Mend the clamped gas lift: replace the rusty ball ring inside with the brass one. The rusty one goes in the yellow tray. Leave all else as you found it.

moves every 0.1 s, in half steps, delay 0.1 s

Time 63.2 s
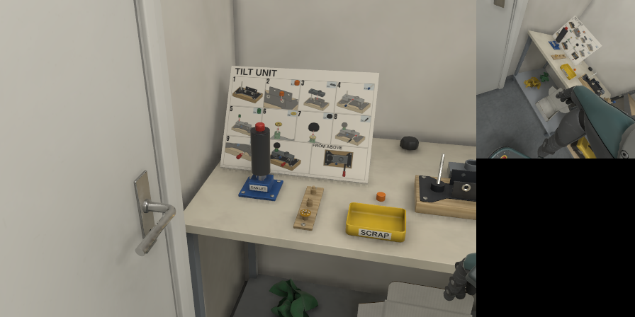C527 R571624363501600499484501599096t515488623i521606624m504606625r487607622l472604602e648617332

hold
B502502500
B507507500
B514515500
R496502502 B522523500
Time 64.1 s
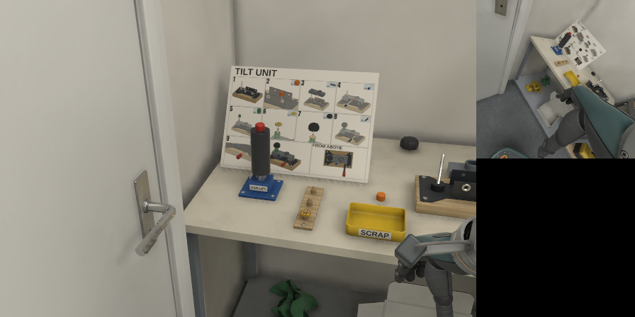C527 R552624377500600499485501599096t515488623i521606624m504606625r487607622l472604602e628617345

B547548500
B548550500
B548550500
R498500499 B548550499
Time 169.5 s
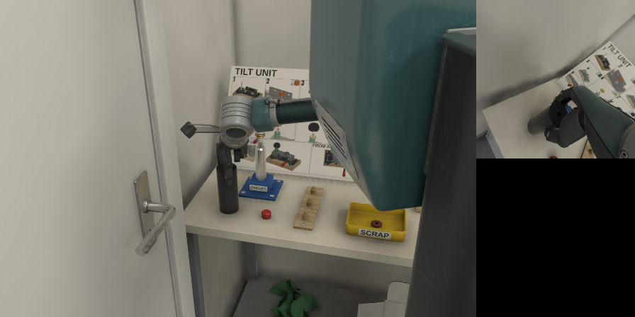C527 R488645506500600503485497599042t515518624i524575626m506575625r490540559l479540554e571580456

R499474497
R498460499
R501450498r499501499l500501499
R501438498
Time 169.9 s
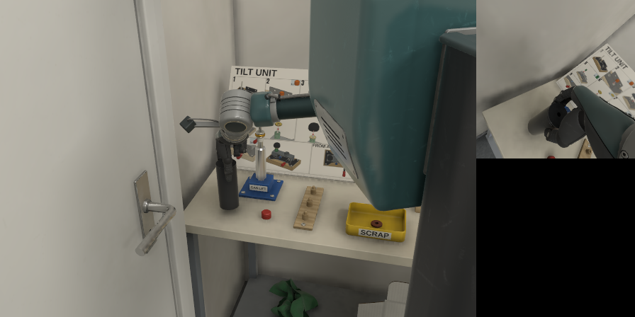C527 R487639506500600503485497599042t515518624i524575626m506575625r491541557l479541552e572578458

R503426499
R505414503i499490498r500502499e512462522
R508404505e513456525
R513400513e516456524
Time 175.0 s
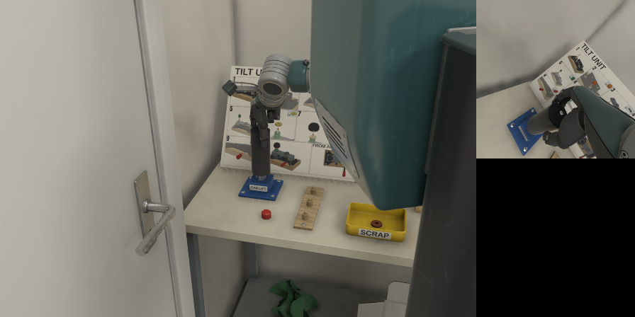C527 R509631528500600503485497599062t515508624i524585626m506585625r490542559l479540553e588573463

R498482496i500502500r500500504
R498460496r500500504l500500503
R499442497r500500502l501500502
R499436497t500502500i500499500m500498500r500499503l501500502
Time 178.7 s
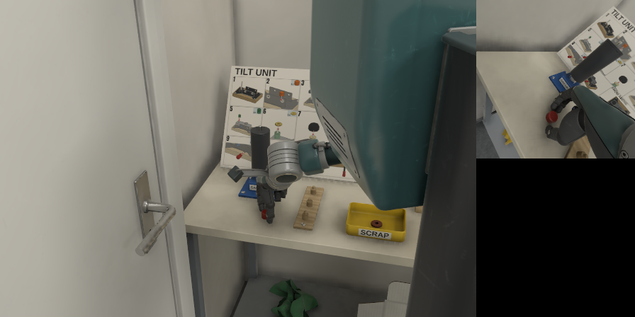C527 R511666495500600503485497599034t515522624i523571626m506571625r490540566l479539559e593593449

hold
Ri500493499m500494500
Rt500505500i500493499m500494500
Rt500505500i500494500m500494500
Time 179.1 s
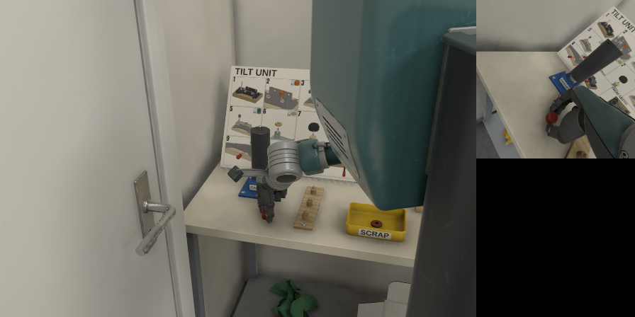C527 R511666495500600503485497599024t515526624i523564625m506565626r490540566l479539559e593593449

Rt500505500i500495500m500494500
Rt500501500i500501500m500494500
Rm500494499
Rt501508499i500495499m500498499
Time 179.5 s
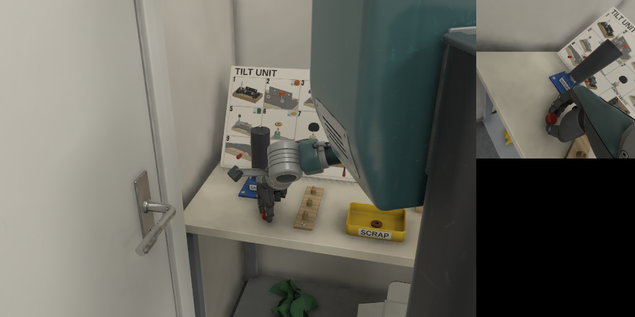C527 R511666495500600503485497599018t515526625i524561626m506559626r490540566l479539559e593593449

Rt501515496i499492498m500496497r500500498l500501498
Rt502521494i499490497m499493496r500500497l501500497
Rt502521494i498490497l501501497
Rt502519494r500500497l501501498
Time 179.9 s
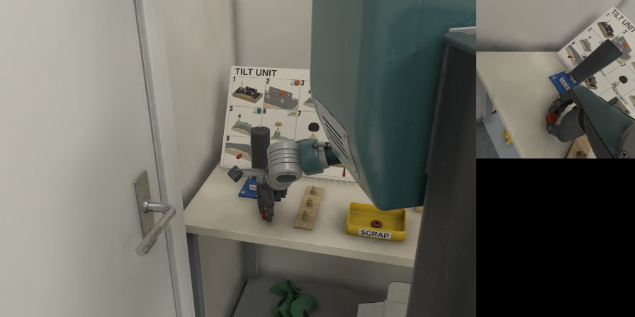C527 R511666495500600503485497599015t515529625i524560626m506558625r490540564l479539557e593593449

Rm500492496r500500497l500500498
Rr500500497l500500498
hold
Ri498489496r500500497l500501498
R499488497e502492508
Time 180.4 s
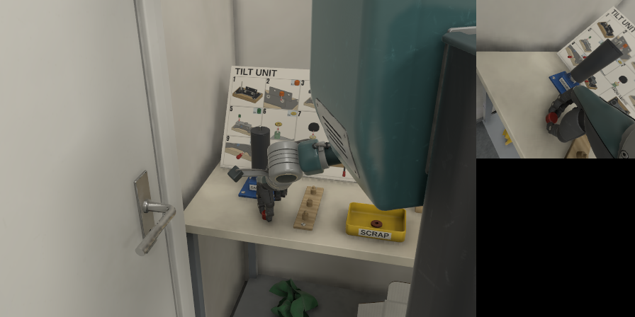C527 R511666495500600503485497599015t515529624i524560626m506558625r491540560l479540554e593593449

R499468497e508484514
R497444501r499501498l500501498
R497430501
R497416505
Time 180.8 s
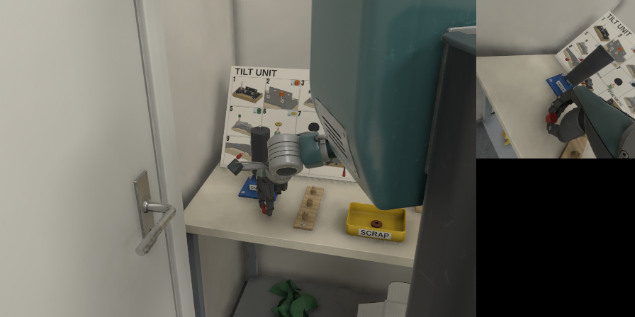C527 R511660495500600503485497599015t515529624i524560626m507558625r490540558l479541552e595590451

R497406512m499493497r500502499e512464529
R498400522e507456533
R497400531e503454533
R496406540e498454529
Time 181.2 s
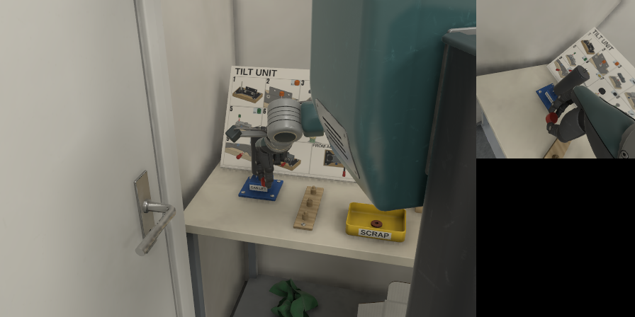C527 R511641498500600503485497599015t515529624i524560626m506558625r490542556l478542551e597583456

R497410550e494454529
R497416562e487454528
R495426572e482454524
R494440577e477458521
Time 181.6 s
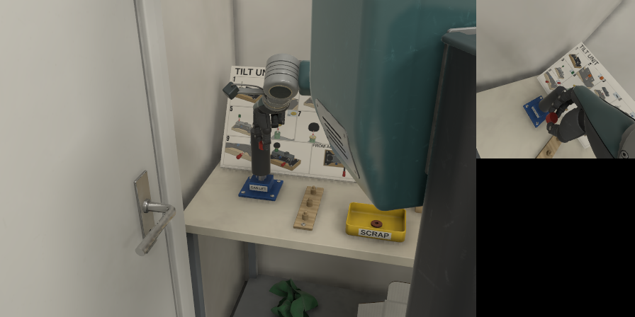C527 R510621511500600503485497599015t515529624i524560626m506558625r490543556l478542551e595571463

R492458576e473466516
R496482563
R497504543
R498514522
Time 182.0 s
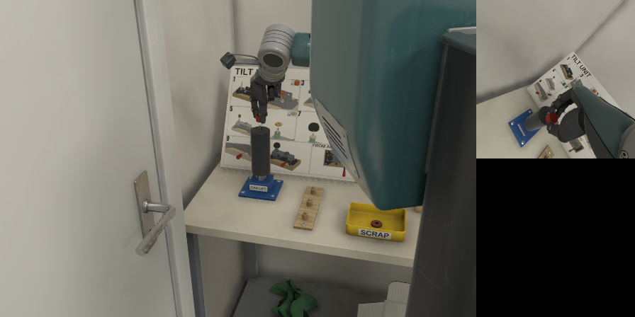C527 R509614525500600502485498599015t515529624i524560626m506558625r490543556l478542551e591567466

R498510506
hold
hold
hold
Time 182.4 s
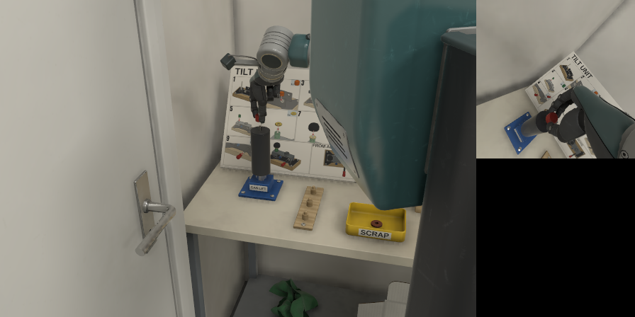C527 R509616528500600502485498599015t515529624i524560626m506558625r490543556l478542551e590567466

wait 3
Ri497488496
hold
hold
R497508501
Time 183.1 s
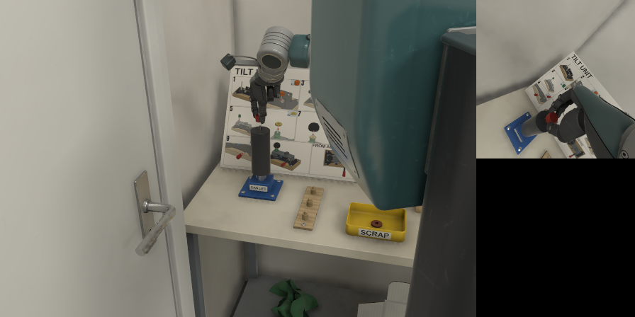C527 R509616528500600503485497599015t515529624i524560626m506558625r490543556l478542551e590567466

R497516501
R497518501
R498514499
R499512497
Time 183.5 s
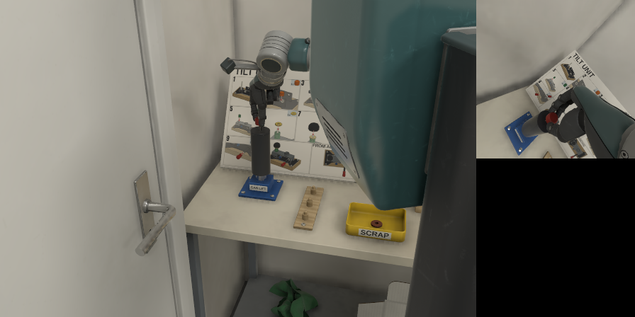C527 R509619529500600502485498599015t515529624i523560626m506558625r490543556l478542551e589568465

R499512497
R499508497
R499506497
R499504497
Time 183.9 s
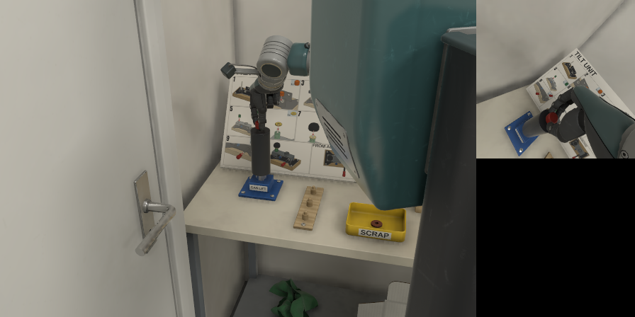C527 R509621529500600503485497599015t515529624i523560626m506558625r490543556l478542551e589569465

hold
hold
R499500497
hold
Ri498487495m500494498
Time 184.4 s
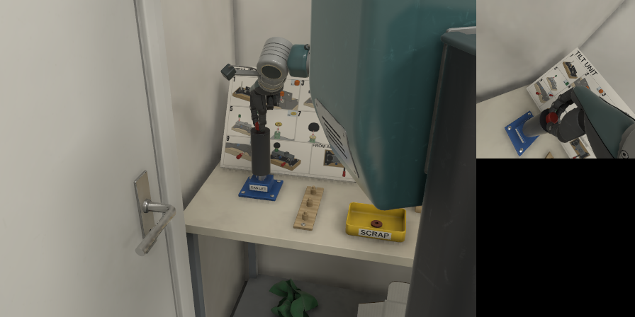C527 R509622529500600503485497599015t515529624i523560626m506558625r490543556l478542551e589569464

Rt501513496i499490496m500495498
R498498496t500505499i499497499m500498499
R498496496t500499500i499501500m500500499
Rt500499500i499502500m500501500
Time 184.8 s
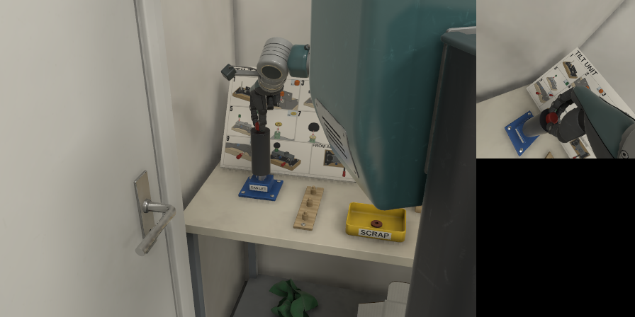C527 R509622529500600503485497599016t514528624i524560626m506559625r490543556l478542551e589569464

Rt500498500i500502500m500502500
Rt500498500i500502500m500502500
Rt500495500i500506500m500507500r500499501l500499501
Rt501496500i500507500m500508500r500497503
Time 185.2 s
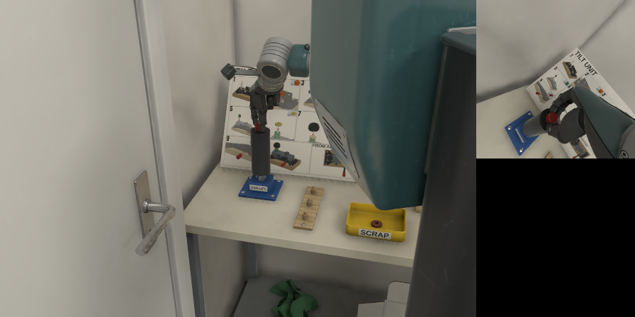C527 R509621529500600503485497599021t514526625i523563626m506561625r490543556l478542551e589569464

R498494499t501499500i500505500r500498506l501498505
R498486499t501502500l501499504
R499480497t500502500i500500499r500500503l501498504
R499478497r500500502l501499503
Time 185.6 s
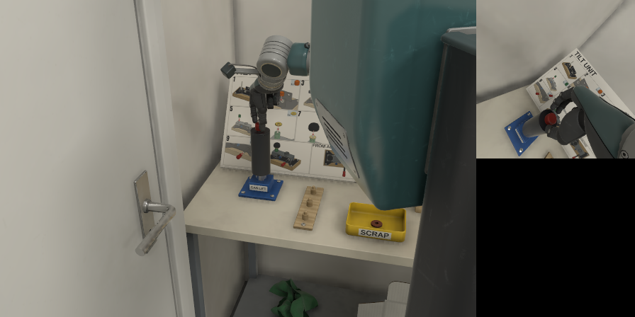C527 R509620529500600503485497599030t515524625i523570626m506569625r490540561l479540555e589569465

R498480506i500499500r500500502l500499502
R497484519r500500502l500500502
R497494524r500500502
R496502521r500500502
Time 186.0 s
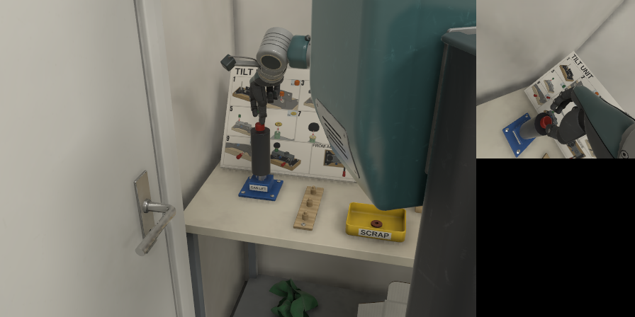C527 R509616531500600503485497599029t515525625i523569626m506569625r490540564l479538558e588567465

R498512511l500501501
R498516503
R499520497e497502498
R499524497
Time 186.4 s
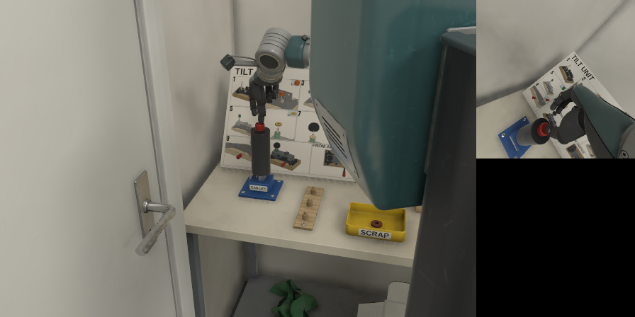C527 R509618534499600503485497599029t514525624i523569626m506569625r490540566l479539560e586567466

R501530498t501500500
R501536498
R501536498
Rt502500501
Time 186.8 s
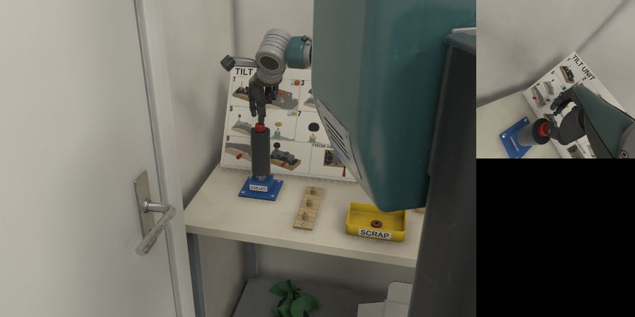C527 R508618534499600502485497599029t513525624i523569626m506569625r490540566l479539560e585566465

Rt503500501
hold
hold
R501518498t504494502i500505500m500505500
R501498498t504486502i500511500m500510500
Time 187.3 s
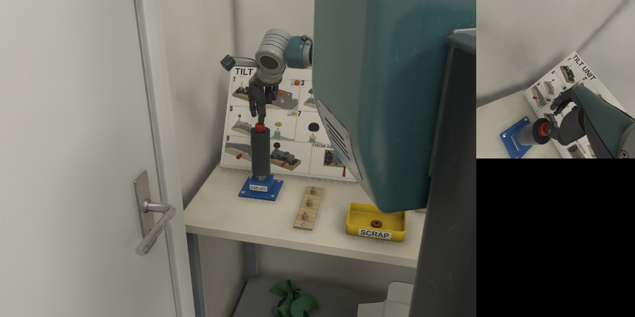C527 R509618534499600502484498599029t514525624i523569626m506569625r490540566l479539560e585566466

R501480498t504477501i500516500m500515500
R498458492t503472499i500516500m500515500
R501436479t499487499
R505426470t497499499
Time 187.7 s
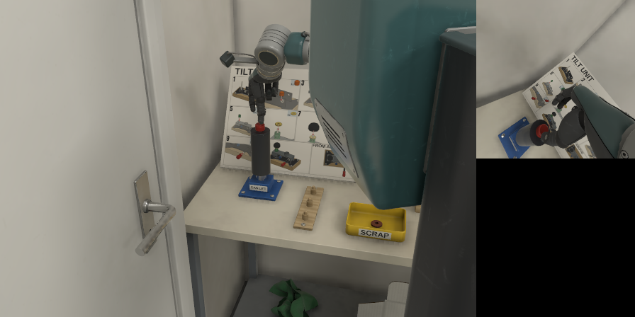C527 R509615534500600502485498599065t518504625i523585626m506585626r490540566l479539560e586565466

R507424452t497505500e529470511
R507426436
R506436426500500500500
R508452424
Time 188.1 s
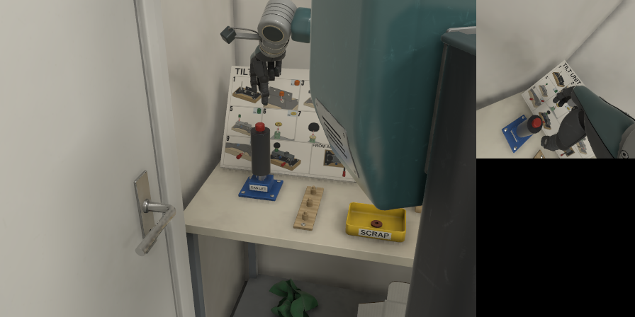C527 R511598524499600503485497599071t515504624i523590626m506589625r490540566l479539560e594560468

R507472436
R505490451
R501500472
hold
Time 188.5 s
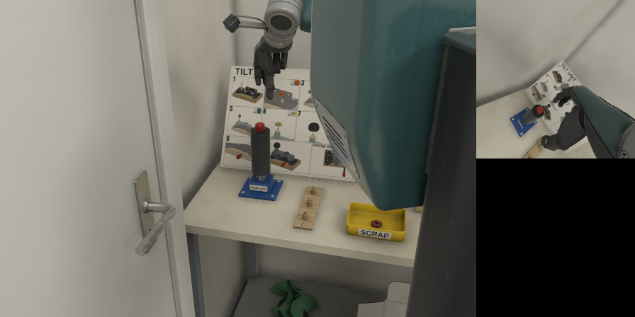C527 R512593513499600503485497599070t515504624i523590626m506589625r490540566l479539560e597560468

hold
hold
hold
hold
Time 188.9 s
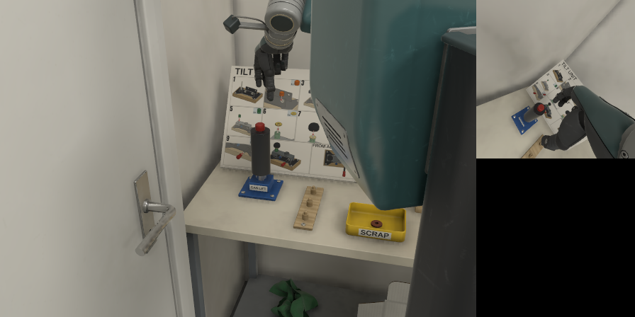C527 R512593512499600503485497599070t515504624i523590626m506589625r490540566l479539560e597560468

hold
hold
hold
hold
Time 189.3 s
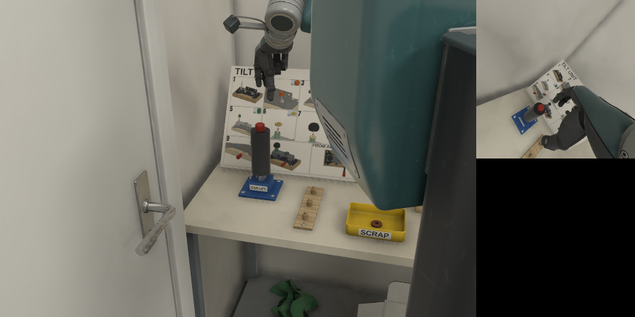C527 R512593512499600503485497599070t515504624i523590626m506589625r490540566l479539560e597560468

hold
hold
hold
hold
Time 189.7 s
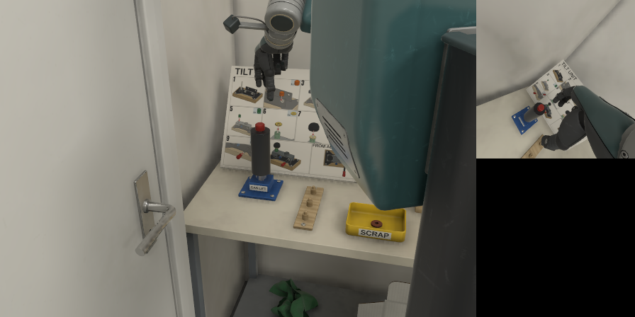C527 R512593512499600503485497599070t515504624i523590626m506589625r490540566l479539560e597560468

done
